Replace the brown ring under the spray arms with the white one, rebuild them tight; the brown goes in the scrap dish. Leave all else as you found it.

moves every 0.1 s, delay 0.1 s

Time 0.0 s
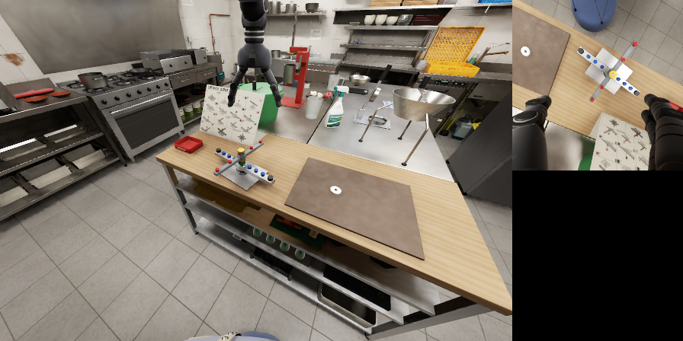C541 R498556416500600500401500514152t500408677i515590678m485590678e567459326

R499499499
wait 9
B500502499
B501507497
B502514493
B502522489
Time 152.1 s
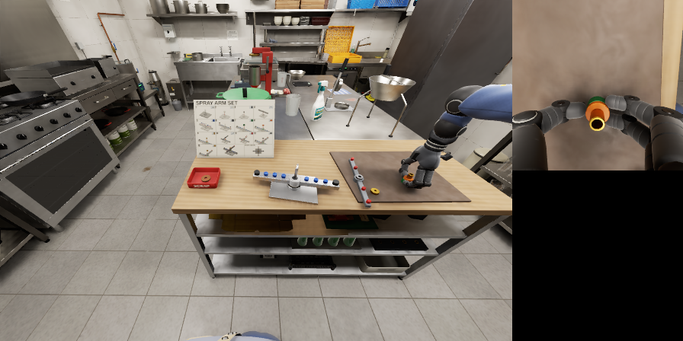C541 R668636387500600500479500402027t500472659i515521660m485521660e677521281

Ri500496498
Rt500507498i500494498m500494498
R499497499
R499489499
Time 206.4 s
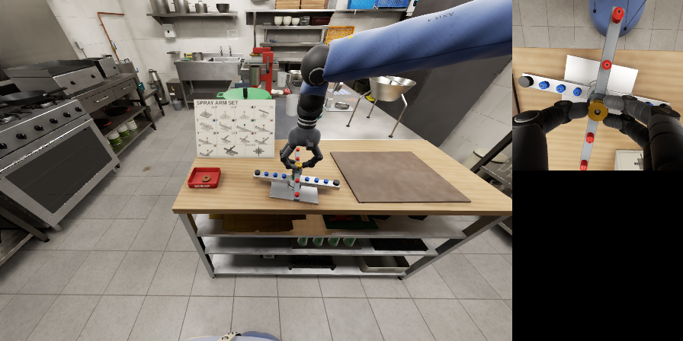C541 R540609382500600500401500516020t500475659i515517660m485519660e628492326

R499498502500549500500e504510503
R499498501500549500500
R499498501500548499500
R500498501500548500500e503510503
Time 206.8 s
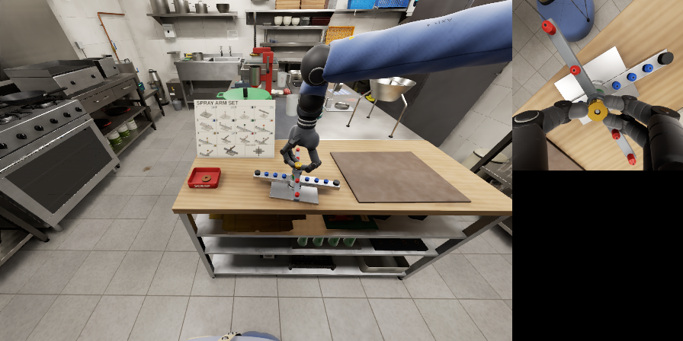C541 R540609382500600500437500578020t500475659i515517660m485519660e630496328

R500498501500549500500
R500498501500543500500
R500498501500524500500
R500498500500508500500e501500499
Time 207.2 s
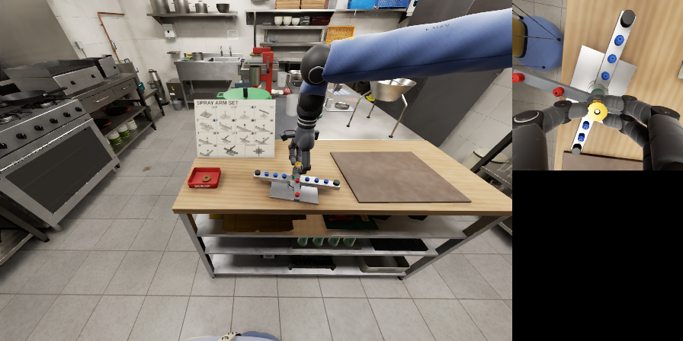C541 R540609382500600500497500600020t500475659i515517660m485518660e631500329

hold
hold
R500498500500498500500t500506497i500496498m500494497e500497499
R500498500500497500500t500502500i500499500m500499500e498491497
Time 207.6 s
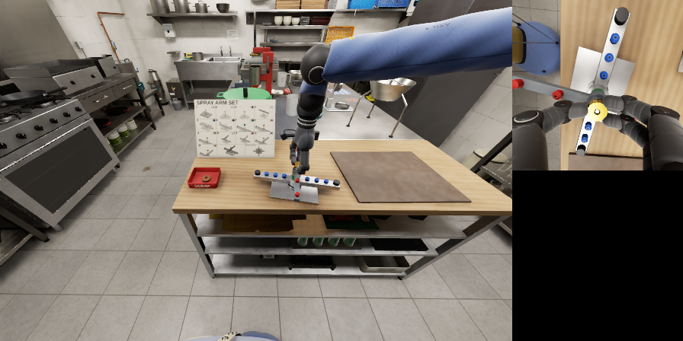C541 R540609382500600500500500600020t500475659i515517660m485518660e631500329

R500498500500491500500t500499500i500501500m500501500e495485495
R500498500500482500500t500498500i500503500m500503500
R500499500500468500500t500497500i500504500m500504500e498491496
R499499500500456501500t500496500i500507500m500507500
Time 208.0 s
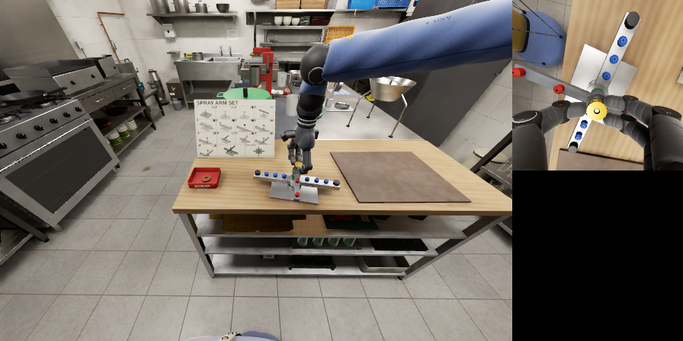C541 R541609383500600500480500598025t500472659i515519660m485520660e629495327

R498498499500451500500i500507500e497491497
R498498499500450500500t500500499
R498498499500451500500t500502500e496491497
R499499499500451500500t500503500
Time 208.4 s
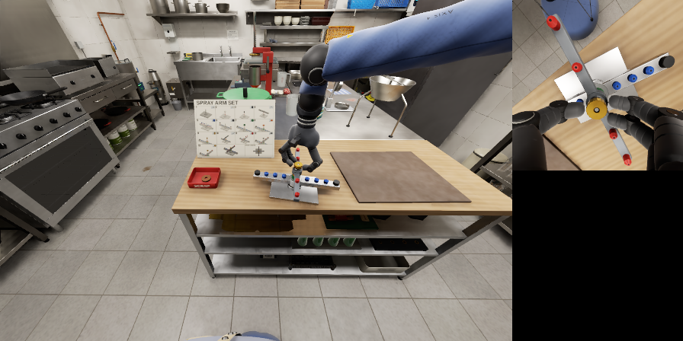C541 R540609383500600500420500560034t500470659i515526660m485526661e627490326

R499498499500453500500t500502500e496491497
R499499499500456500500
R498499498500455500500e501501500
R499499498500454500500
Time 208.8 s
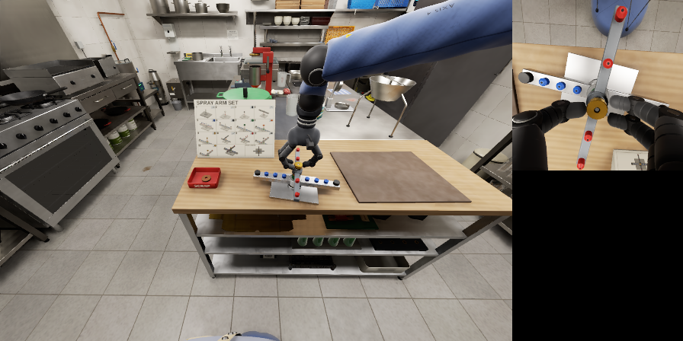C541 R540609383500600500400500495032t500472659i515527660m485527661e625486325

R499499499500452500500e498495498
R499498499500451500500
R498498499500450500500e495490497
R499499499500450500500
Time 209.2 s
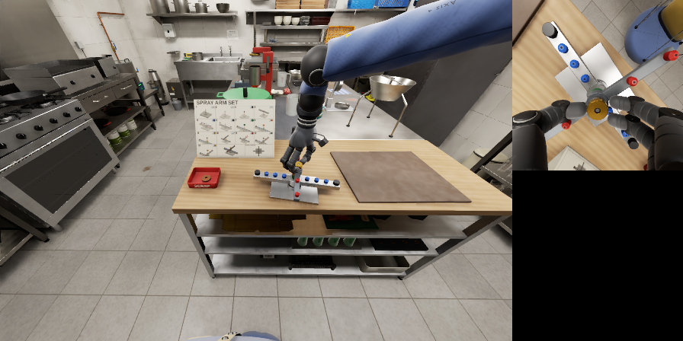C541 R540609382500600500429500430032t500472659i515527660m485527661e624484324

R499499499500451500500e494490497
R500498499500451500500
R499498499500450500500e494489496
R499499499500451500500
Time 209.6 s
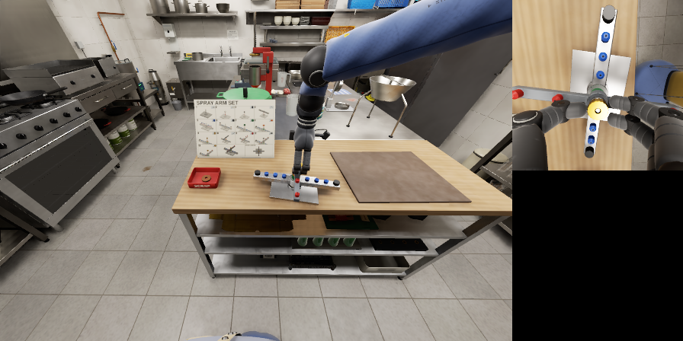C541 R540609382500600500495500400032t500472659i515527660m485527661e621479322

R499499499500451500500e493490496
R499499499500450501500
R499498499500451501500e493490496
R500498499500451500500
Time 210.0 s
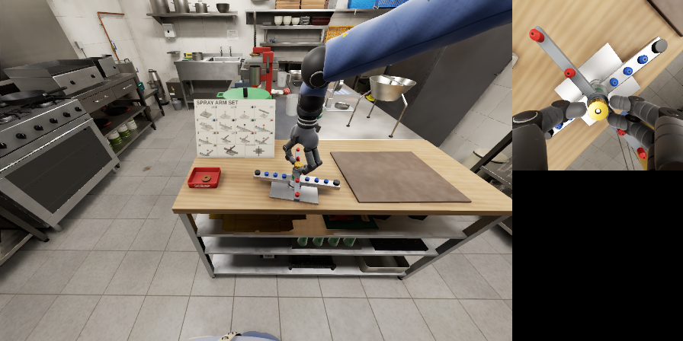C541 R540609382500600500564500423032t500472659i515527660m485527661e618474320

R499499499500451500500e491489496
R499499499500451500500
R499498499500451500500
R499499499500451500500e491489496
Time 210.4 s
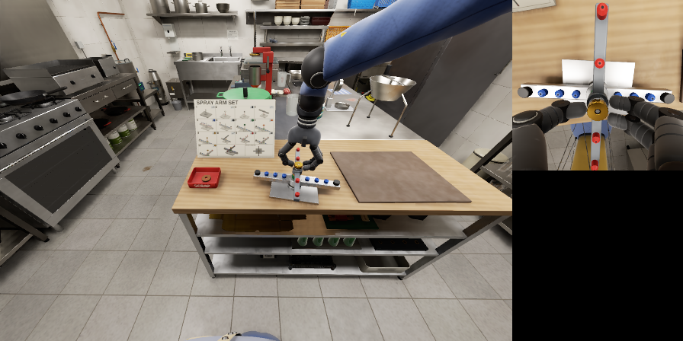C541 R541609382501600500599499487032t500472659i515527660m485527661e613469318

R499498499500451501500
R499498499500450500500e489489496
R499499499500450500500
R499499500500459500500e489491497
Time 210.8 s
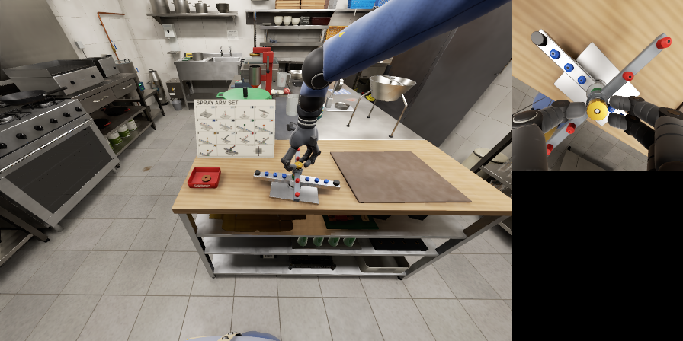C541 R541609383501600500582499557032t500472659i515527660m485527661e608464316

R500499499500478500500
R499498499
hold
R499498500500500500500
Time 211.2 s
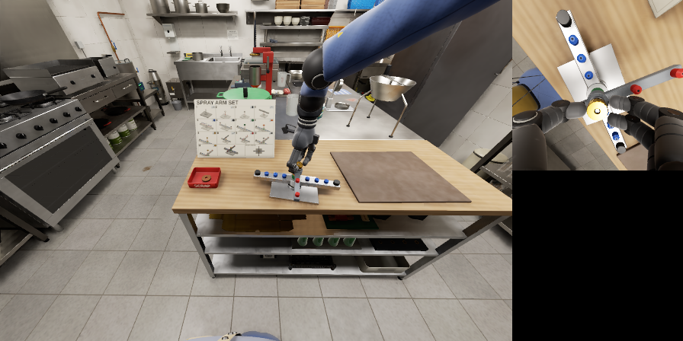C541 R541609383501600500562500578032t500472659i515527660m485527661e605461315

hold
R499499499
Ri500495500m500494500
R499499499500501500500e507507504
Ri500495500m500494500e510509505
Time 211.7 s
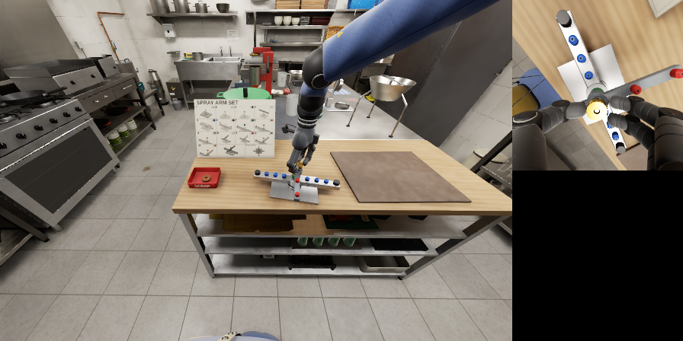C541 R541609383500600500562500578032t500472659i515527660m485526661e605461315

R499499499500502500500i500495500m500494500
R498499499500505500500i500495500m500494500
R498499499500510500500i500495500m500494500
R499499499500519500500i500495500m500500499
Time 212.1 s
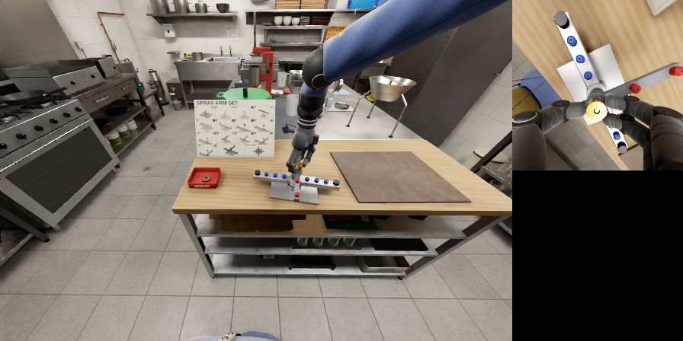C541 R541609383500600500564500577025t500472659i515520660m485519661e608463316

R499499498500534500500t500503499i500499499m500497498
R498499498500545499500t500507497i500498498m500495497e510512505
R499499498500549499500t500510496i500495497m500491496
R498498499501550499500t500511496i500494497m500491496
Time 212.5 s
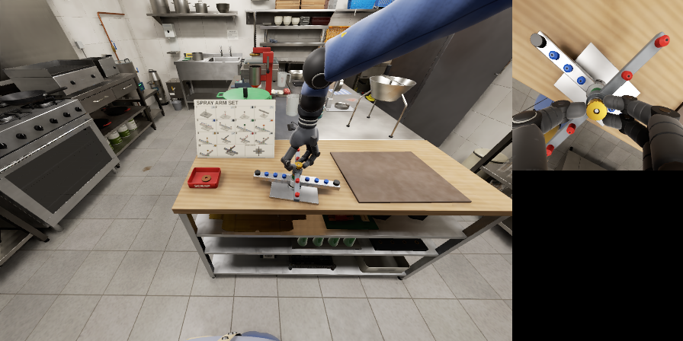C541 R541609382500600500592500539023t500473659i515518660m485518661e611466317

R498498499501550500500i500492497m500490496e511513506
R498498499500550500500t500510496
R498498499500550500500
R498499499500549499500i500492496e509513506
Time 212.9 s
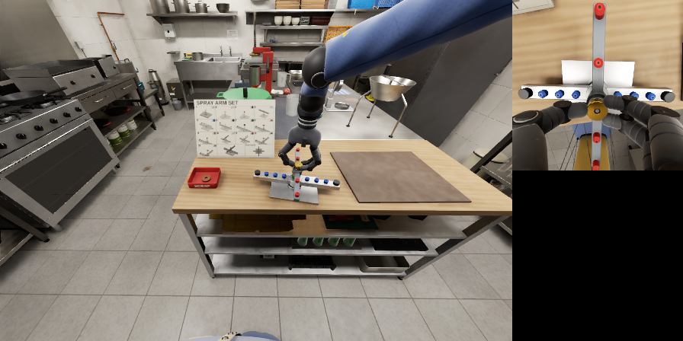C541 R541609382500600500597500475021t500474659i515517660m485518661e616472319

R498499499500549499500
R498498499500550500500e508513505
R498498499500549500500
R498498499500549499500
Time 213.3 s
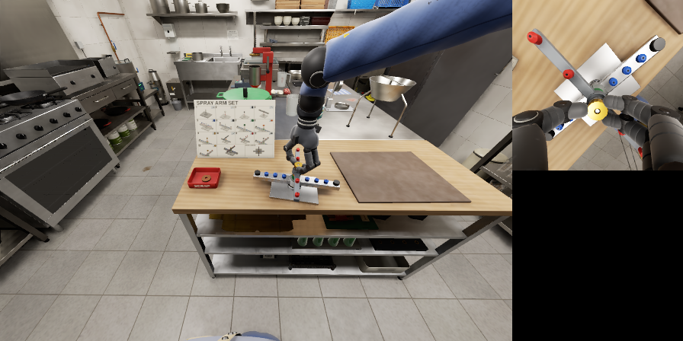C541 R540609382500600500546500411021t500475659i515517660m485518661e620477321

R498498500500549499500e506512505
R498498500500550500500
R498498500501550500500e507512504
R499498500500550499500
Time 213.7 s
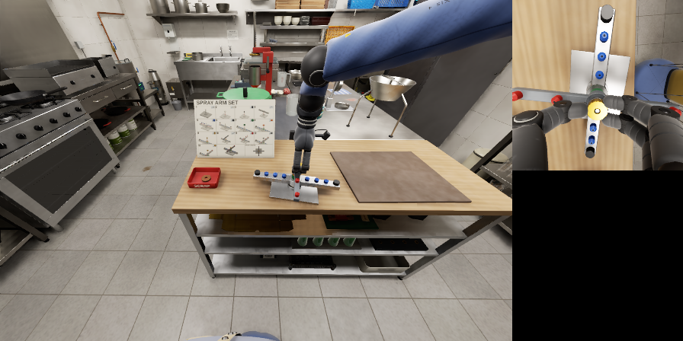C541 R540609382500600500475500403020t500475659i515517660m485517661e623482323

R498498500500549499500e505512505
R498499500500550500500
R498498500500550500500e506512504
R499498500500550500500
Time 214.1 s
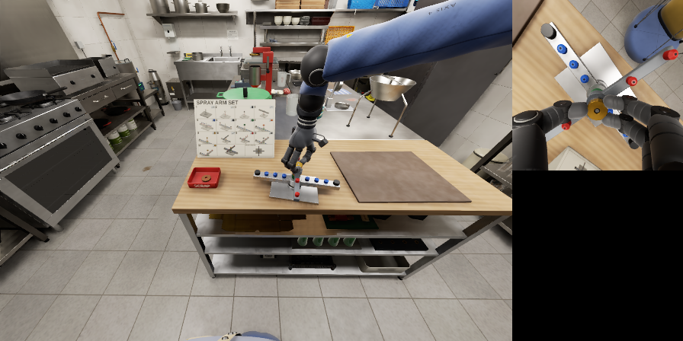C541 R540609382500600500416500446020t500474659i515517660m485517661e626487324

R499498500500550499500e504511505
R499498500500549499500
R498498500500550500500e504511504
R499498500500550500500
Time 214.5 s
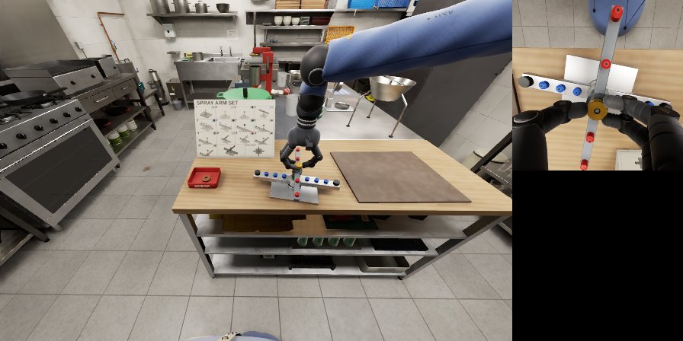C541 R540609382500600500400500508020t500474659i515517660m485517661e628491326

R499498500500549500500e504510503
R500499501500549500500
R500499501500550500500e505511503
R500499500500550500500
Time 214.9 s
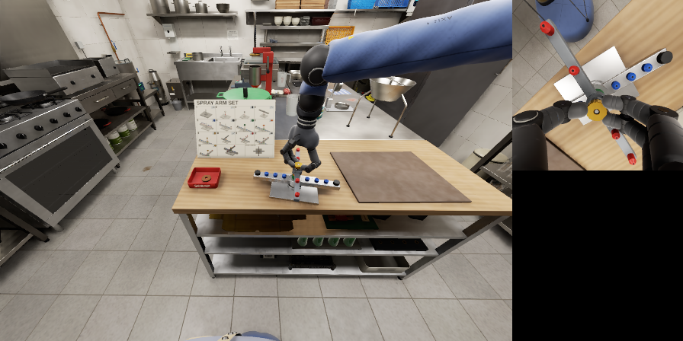C541 R540609382500600500431500573020t500474659i515516660m485518661e630495327

R500499500500548499500
R501499500500532500500i500496498e503507501
R500499499500513500500
hold
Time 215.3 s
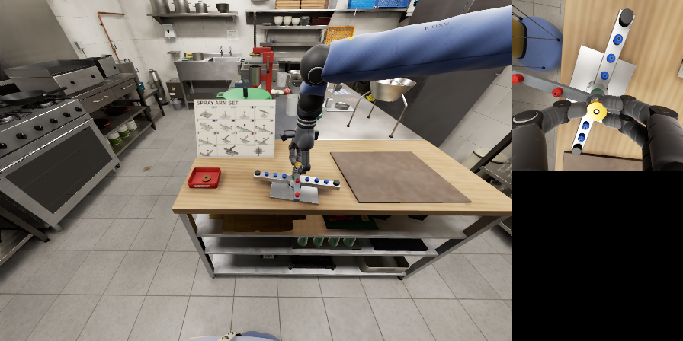C541 R540609383501600500494500600020t500474659i515515659m485518661e631499328

hold
Rt500509496i500495498m500493497e500498499
R499499499500501500500t500503499i500498499m500497499e499494498
Rt500499500i500501500m500501500e497491497
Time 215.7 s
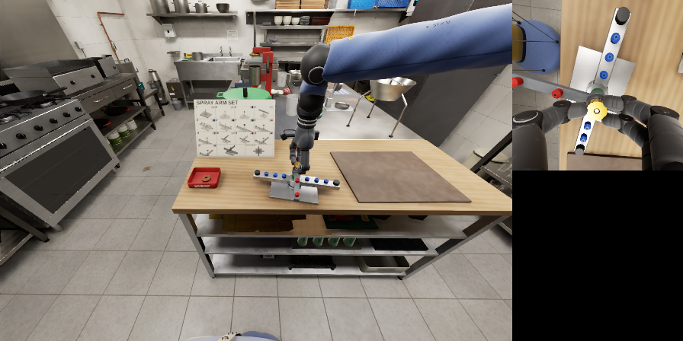C541 R540609383500600500498500600020t500474659i515516660m485517661e630497328

R499498499t500498500i500502500m500502500e497491497
R499492499t500497500i500503500m500503500e499492496
R499484499t500496500i500504500m500504500e501493495
R499474499t500490501i500514500m500514499e499484490
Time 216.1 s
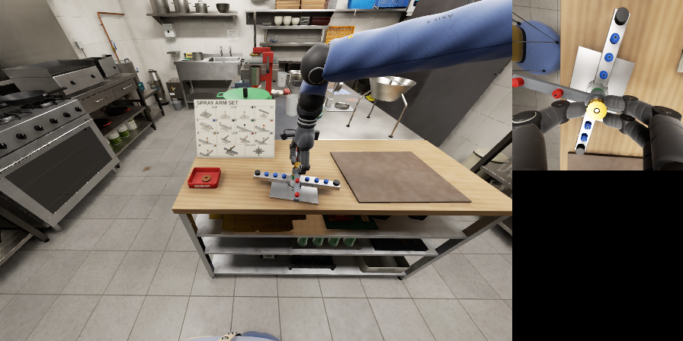C541 R540608383500600500499500600026t500471659i515519660m485520661e629493326

R499466497t500489506i500520508m500520507e494469483
R498461491t500482516i500525518m500525517e495466480
R496458486t500478515i500521514m500521514e500474481
R497458480t500475509i500521507m500521507e504480481
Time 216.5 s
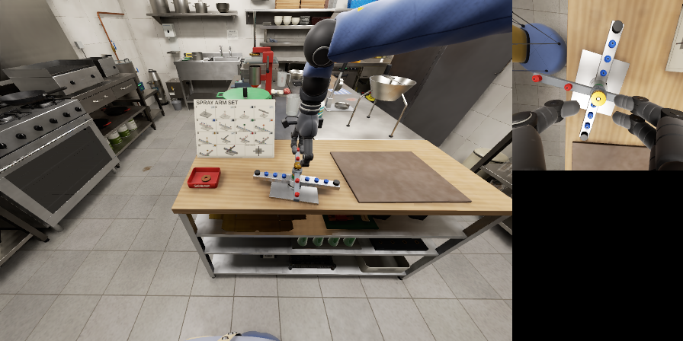C541 R540597382500600500499500600052t500461664i515535665m485536666e627481320

R497460476t500474503i500526503m500525503e504480479
R497465477t500473500i500525502m500527501e498471474
R496469480t500478500i500525501m500528500e495471475
R496477484t500486500i500520500m500518500e498482483
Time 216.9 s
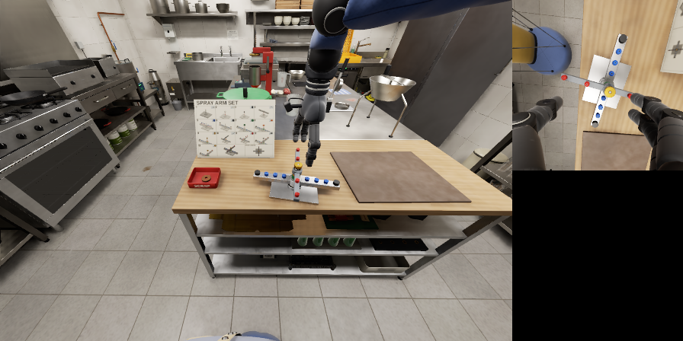C541 R539579372500600501499499600125t500424677i515570679m485571679e627471310

R497486490m500511499
R499493495t500495499m500503500
Rt500498499i500501500
hold
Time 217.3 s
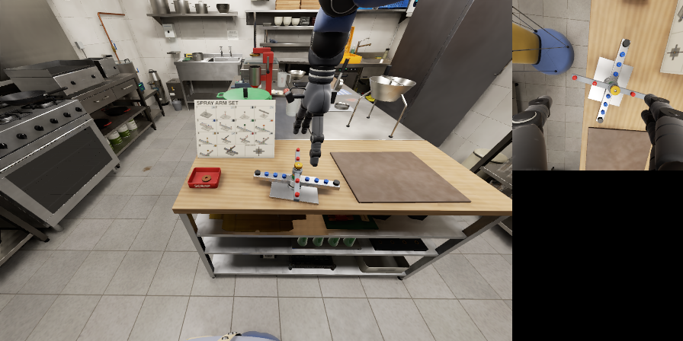C541 R539572368500600501499499600152t500410677i515590678m485590678e627465305

R498498499
hold
hold
hold
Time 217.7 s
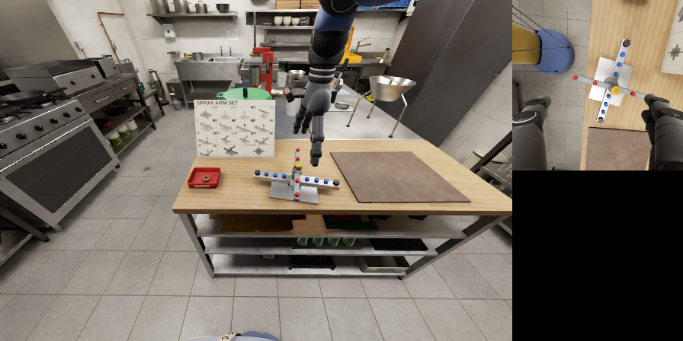C541 R539572368500600500499500600152t500408676i515591678m485590678e627465304

hold
hold
hold
hold
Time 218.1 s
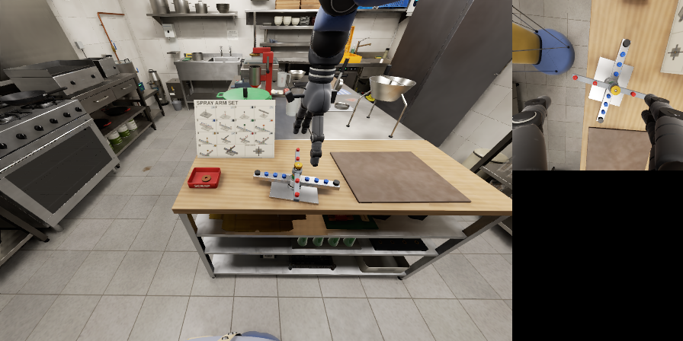C541 R539572368500600500499500600152t500408676i515591678m485590678e627465304

hold
hold
hold
hold
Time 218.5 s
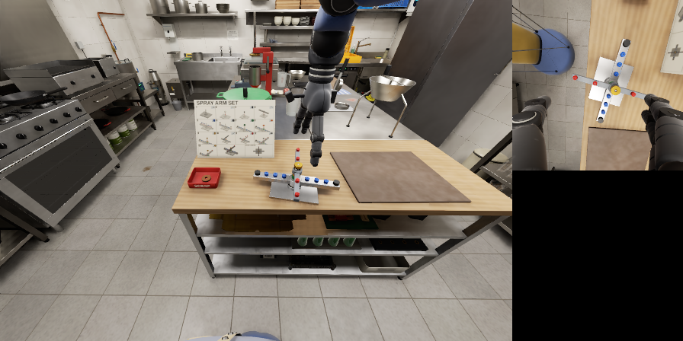C541 R539572368500600500499500600152t500408676i515591678m485590678e627465304

done
